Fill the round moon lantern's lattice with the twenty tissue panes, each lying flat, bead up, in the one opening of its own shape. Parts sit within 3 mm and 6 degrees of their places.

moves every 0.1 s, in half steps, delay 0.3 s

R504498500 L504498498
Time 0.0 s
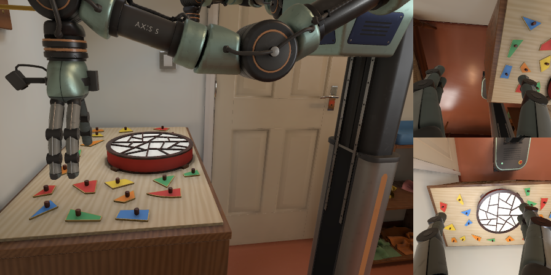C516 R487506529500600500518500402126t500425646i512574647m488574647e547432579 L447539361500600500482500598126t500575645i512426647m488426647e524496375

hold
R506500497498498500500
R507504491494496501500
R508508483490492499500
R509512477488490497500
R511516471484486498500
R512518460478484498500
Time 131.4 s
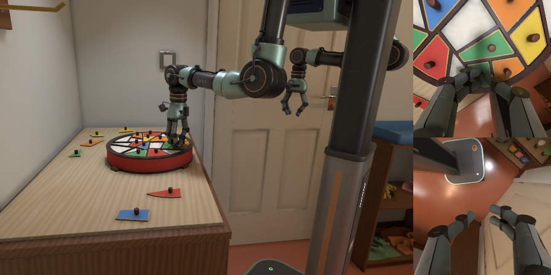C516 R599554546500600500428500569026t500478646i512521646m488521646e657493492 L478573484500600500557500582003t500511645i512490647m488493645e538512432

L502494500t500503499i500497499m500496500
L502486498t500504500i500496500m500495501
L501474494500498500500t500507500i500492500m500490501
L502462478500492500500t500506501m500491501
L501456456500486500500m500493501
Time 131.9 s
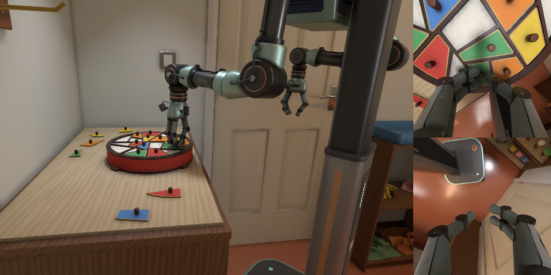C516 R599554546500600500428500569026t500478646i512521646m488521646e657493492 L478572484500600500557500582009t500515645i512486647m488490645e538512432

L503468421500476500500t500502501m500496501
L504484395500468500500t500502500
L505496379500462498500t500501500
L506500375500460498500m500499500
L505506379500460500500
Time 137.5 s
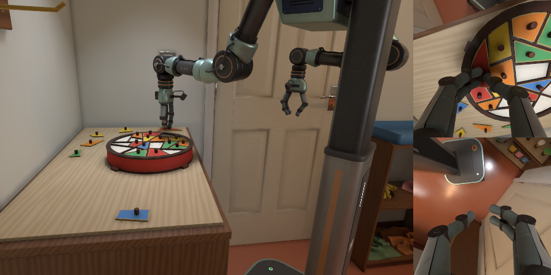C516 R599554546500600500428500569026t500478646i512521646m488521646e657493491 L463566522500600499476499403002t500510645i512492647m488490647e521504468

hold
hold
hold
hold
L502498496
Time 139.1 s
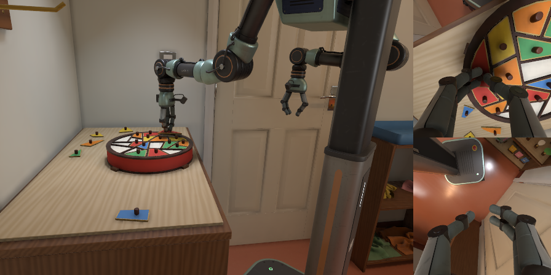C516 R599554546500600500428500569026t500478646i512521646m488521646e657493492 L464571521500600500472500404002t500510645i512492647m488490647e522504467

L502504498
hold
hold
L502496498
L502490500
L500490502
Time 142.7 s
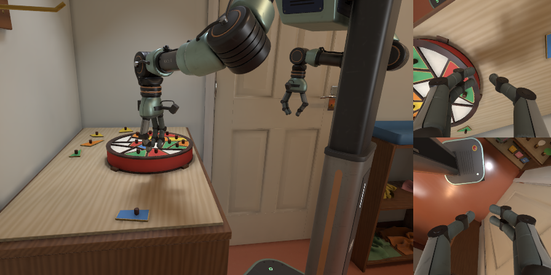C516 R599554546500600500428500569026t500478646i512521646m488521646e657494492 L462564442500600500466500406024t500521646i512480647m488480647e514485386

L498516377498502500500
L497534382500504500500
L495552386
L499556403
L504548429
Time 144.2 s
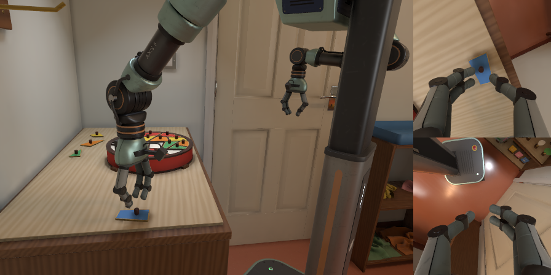C516 R599554546500600500428500569026t500478646i512521646m488521646e657493492 L461579395500600500464500407024t500521646i512480647m488480647e509461372

hold
hold
L502498502
hold
L502504502t500495500i500505500m500505500
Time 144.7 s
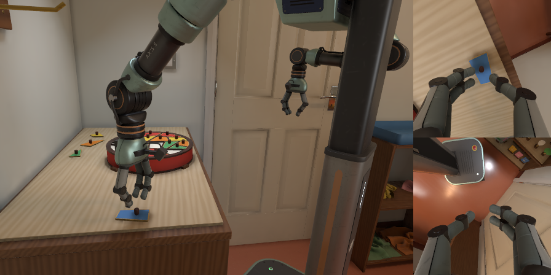C516 R599554546500600500428500569026t500478646i512521646m488521646e657493492 L461579396500600500464500407024t500521646i512480647m488480647e509461372

L500516502
L498526504t500495500i500505500m500505500
L498532504t500495500i500505500m500505500
L500530504t500495500i500505500m500505500
L502518502t500495500i500505500m500505500
L502506502t500497499i500502499m500502499
Lt500494497i500504498m500504498
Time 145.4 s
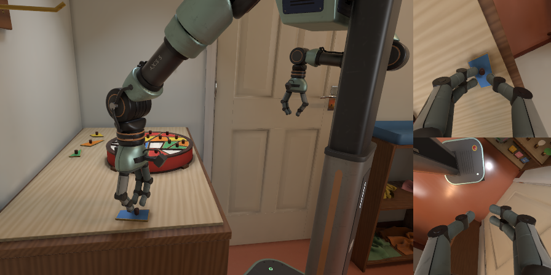C516 R599554546500600500428500569026t500478646i512521646m488521646e657494492 L461585396500600500464500407010t500514646i512487647m488487647e514472375

Lt500496498
Li500504499
Lt500499500i500503499m500500501
Lm500499501
L500494502
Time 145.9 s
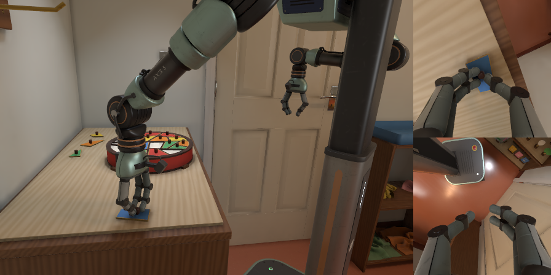C516 R599554546500600500428500569026t500478646i512521646m488521646e657493492 L461586396500600500464500407004t500511645i512488646m488491645e515473376

L500482502
L499464512500494500500
L498440532500484500500
L499424564500470500500
L499424597500454500500
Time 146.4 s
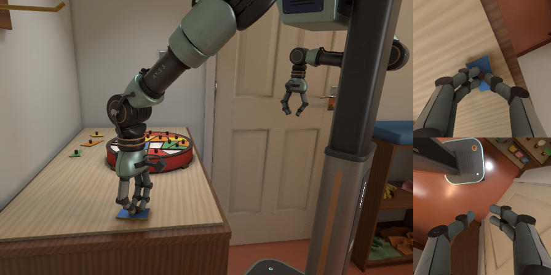C516 R599554546500600500428500569026t500478646i512521646m488521646e657493492 L461584396500600500464500407005t500511645i512488646m488491646e513469374

L499440617500442500500t500497499i500504499m500501500
L497458631500432500500t500498499i500503499
L497476635500430500500
L495490639502428500500
L495496639500430500500
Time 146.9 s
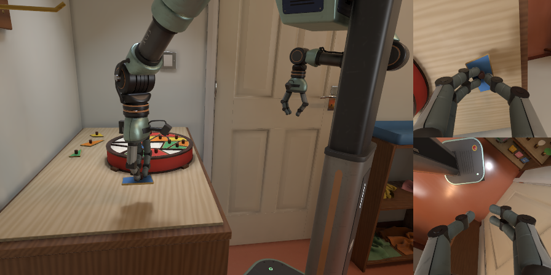C516 R599554546500600500428500569026t500478646i512521646m488521646e657493492 L460568417500600500498500400004t500511645i512488646m488491646e506463375

L497500639500430500500
L497498639500430500500
L497498639500428500500
L497498637500432500500
L497500633500434500500
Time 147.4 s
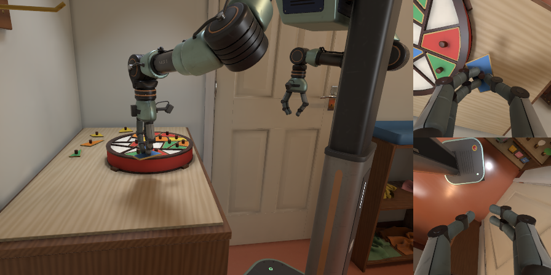C516 R599554546500600500428500569026t500478646i512521646m488521646e657493491 L459566452500600500557500418004t500511645i512488646m488492646e516498402

L497498621500438500500
L498498593498452502500
L501498562500468502500
L501498528500484500500
L501498508
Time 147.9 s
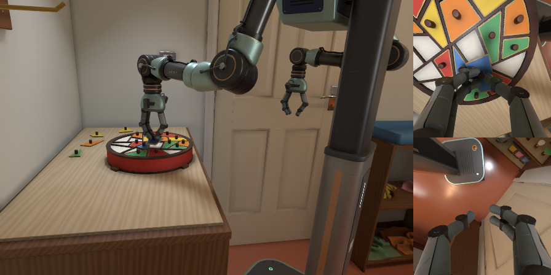C516 R599554546500600500428500569026t500478646i512521646m488521646e657493491 L457566487500600500594500466004t500511645i512488646m488492646e519509437

hold
hold
L502498498500500502500
hold
hold
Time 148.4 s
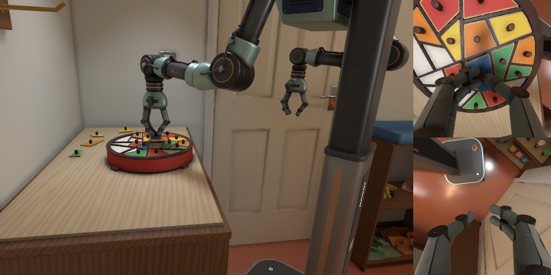C516 R599554546500600500428500569026t500478646i512521646m488521646e657493492 L457566491501600500596499473004t500511645i512488646m488492646e519509441

hold
hold
L502500498
hold
hold
L502498498
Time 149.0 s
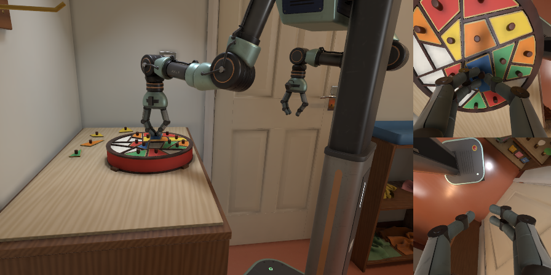C516 R599554546500600500428500569026t500478646i512521646m488521646e657493492 L457566491500600500596500473004t500511645i512488646m488492646e519509441

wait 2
L502506500500504500500
L502516498500508500500
L502524498500508500500
L502528498
L502524500500502500500
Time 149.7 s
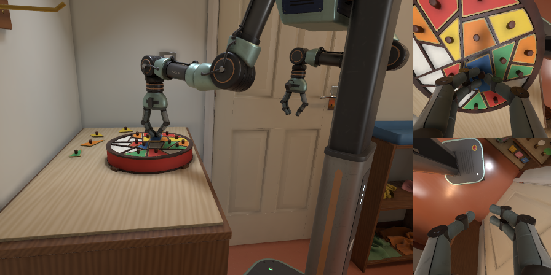C516 R599554546500600500428500569026t500478646i512521646m488521646e657493492 L457568491500600500596500471004t500511645i512488646m488492646e519509441

L502516500
hold
hold
hold
Lt500499500
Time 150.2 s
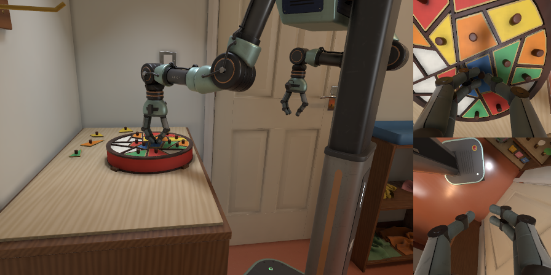C516 R599554546500600500428500569026t500478646i512521646m488521646e657493492 L457573491500600500595500468004t500511645i512488646m488492646e519509442

Lt500499500i500501500
L502496500t500501500i500499500m500499500
L502494500t500503500i500497500m500497500
L502484498t500504500i500496500m500495500
L506476497t500507500i500494500m500492500
L523470489500504500500t500507500i500494500m500491500
L546472479500508500500t500506500m500493501
L574482462500512500500m500495501
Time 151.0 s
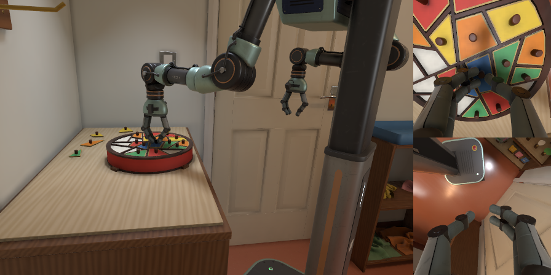C516 R599554546500600500428500569026t500478646i512521646m488521646e657493492 L458571491500600500595500469011t500514645i512485647m488488646e520509441

L597492451500514500500
L614498443500516500500
L620500442500518500500
L620500442500518498500
L621500444500518498500
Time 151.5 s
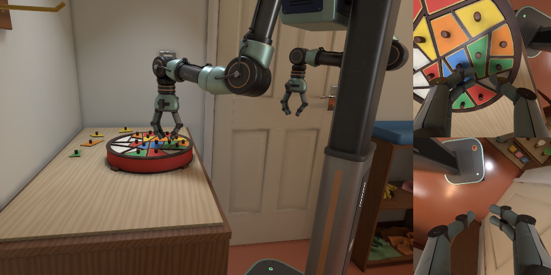C516 R599554546500600500428500569026t500478646i512521646m488521646e657494492 L474567483500600500592500460024t500521645i512480647m488480647e536511428

L620500442500518498500
L618500443500518500500
L609498448500518500500
L599498453500516500500
L574500464500512498500
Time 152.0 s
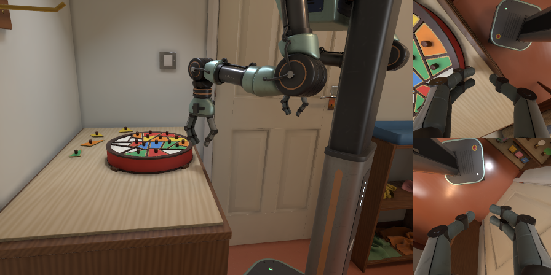C516 R599554546500600500428500569026t500478646i512521646m488521646e657494492 L507567466500600500583500445024t500521645i512480647m488480647e566505412

L546500477
L519500490
L506500497500502500500
hold
L500500500500500500500
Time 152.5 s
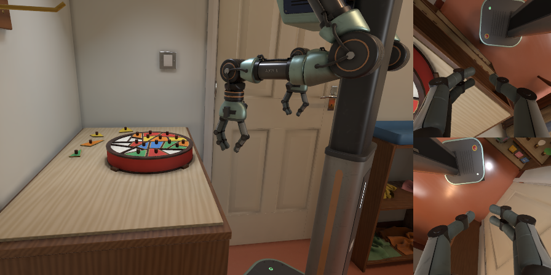C516 R599554546500600500428500569026t500478646i512521646m488521646e657493492 L524567458500600500578500438024t500521645i512480647m488480647e584494408

hold
hold
L498500502
hold
B500500502
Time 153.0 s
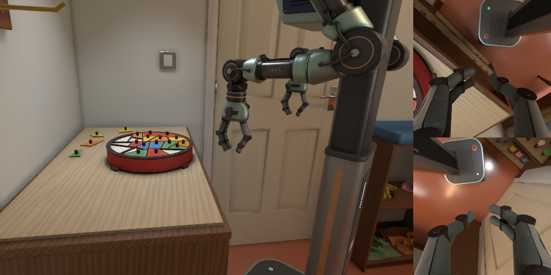C516 R599554546500600500428500569026t500478646i512521646m488521646e657493492 L524567458500600500578500437024t500521645i512480647m488480647e584494408

B501498508
B502496516
B503494525
B503493535
B504491543
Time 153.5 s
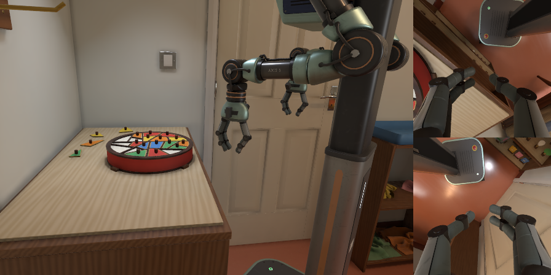C516 R598554546500600500427500568026t500478646i512521646m488521646e657493494 L524567457500600500579500439024t500521645i512480647m488480647e586494409

B505489551
B507487557
B508486565
B508485571
B508484576
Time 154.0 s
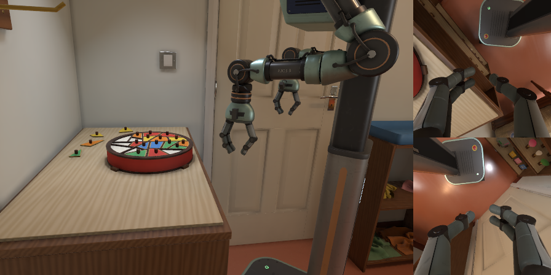C516 R589554551500600500418500557026t500478646i512521646m488521646e654493508 L528567452500600500587500450024t500521645i512480647m488480647e597494413

B509483580
B510482584
B510482587
B510482588
B510482588
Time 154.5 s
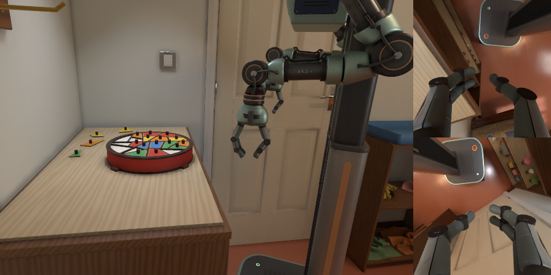C516 R570554555500600500406500534026t500478646i512521646m488521646e644494532 L538567444500600500597500475024t500521645i512480647m488480647e614494425

B510482585
B510482586
B510482584
B509483581
B509484576
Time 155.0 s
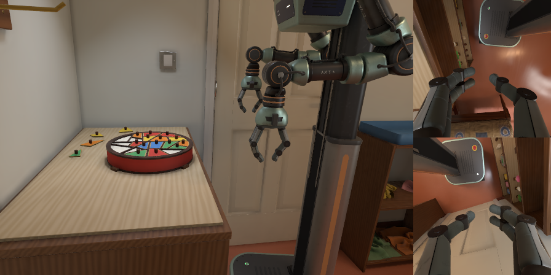C516 R548554554500600500400500504026t500478646i512521646m488521646e625494554 L550567439500600500600500505024t500521645i512480647m488480647e629494443

B508485571
B507486565
B506488557
B506489551
B505491543
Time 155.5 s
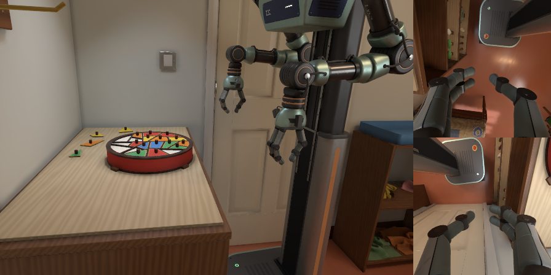C516 R528554548500600500403500476026t500478646i512521646m488521646e604494568 L563567437500600500595500532024t500521645i512480647m488480647e637494462

B503493534
B502494526
B502496517
hold
hold
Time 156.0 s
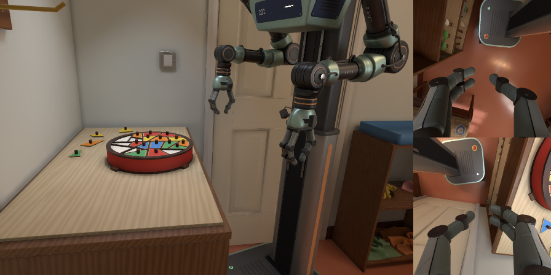C516 R519554541500600500408500461026t500478646i512521646m488521646e591494573 L570567437500600500588500547024t500521645i512480647m488480647e639494474

hold
hold
hold
hold
R484500504
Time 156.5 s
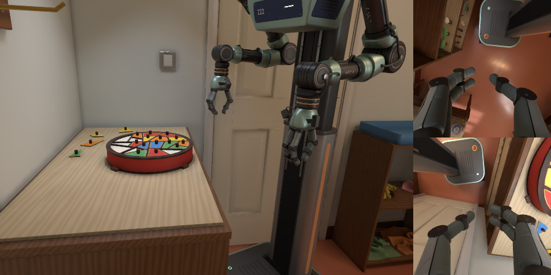C516 R517554540500600500409500460026t500478646i512521646m488521646e590493574 L571567437500600500587500549024t500521645i512480647m488480647e639494474

R466504504500498500500
R434508507500494500500
R407510512500492500500
R383512519500492500500
R375512520500490498500
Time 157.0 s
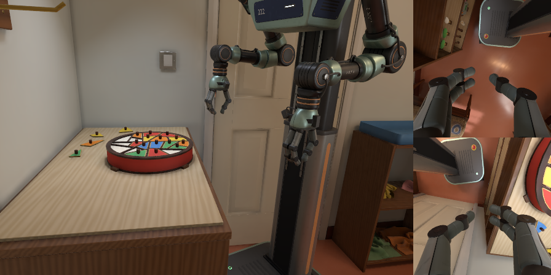C516 R513555541500600500409499459026t500478646i512521646m488521646e580498581 L571567437500600500587500549024t500521645i512480647m488480647e639494474

R369512519500490500500
R373512516500490500500
R375512516500490502500
R373512518500490502500
R375512518500490502500
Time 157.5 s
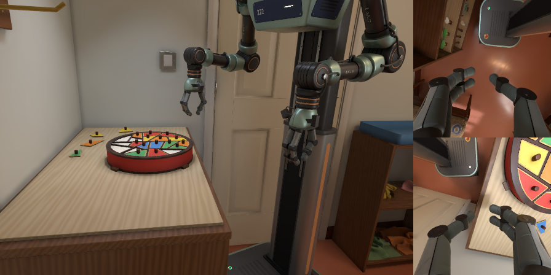C516 R480559546500600500413500450026t500478646i512521646m488521646e542502595 L570567438500600500587500549024t500521645i512480647m488480647e639494474

R373512518498490500500
R373512518500490500500
R375512518500490502500
R381512515500490502500
R395510516500492502500
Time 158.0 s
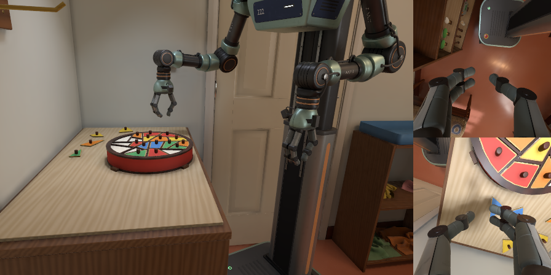C516 R450562551501600499417500444026t500478646i512521646m488521646e517501587 L570567438500600500587500549024t500521645i512480647m488480647e639494474

R423506511500494502500
R455504507
R482500504502498502500
R498498502
hold
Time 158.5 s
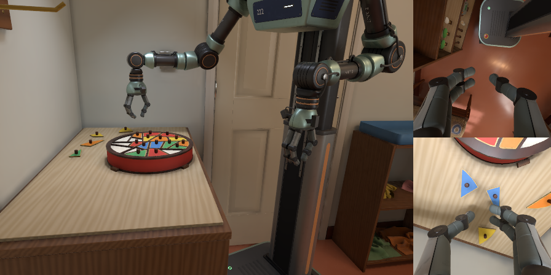C516 R423565555501600499422500438026t500478646i512521646m488521646e499497576 L570567437500600500587500549024t500521645i512480647m488480647e639494474

hold
R502498498
hold
hold
R502496498
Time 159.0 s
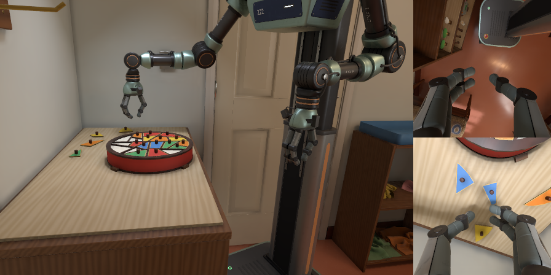C516 R423565555500600500422500438026t500478646i512521646m488521646e499497575 L570567438500600500587500549024t500521645i512480647m488480647e639494474

hold
hold
hold
B501500503
B503502512
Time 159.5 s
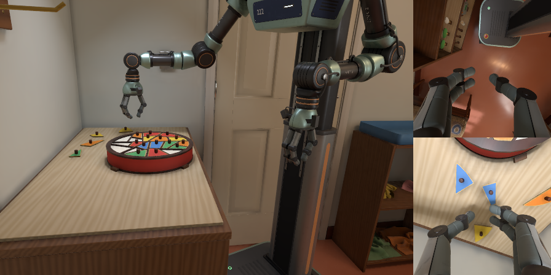C516 R422565555500600500422500438026t500478646i512521646m488521646e499497575 L570567438500600500587500549024t500521645i512480647m488480647e639494474

B504503519
B504502516
hold
hold
hold
hold
